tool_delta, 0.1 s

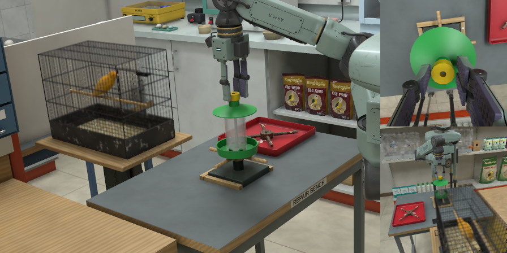R 73 465 1574, 0 100 0, 76 0 65, 37. Base. Camera 701, -3 33 94, 100 9 0

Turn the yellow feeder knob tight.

R500500500500500447500 B500500500
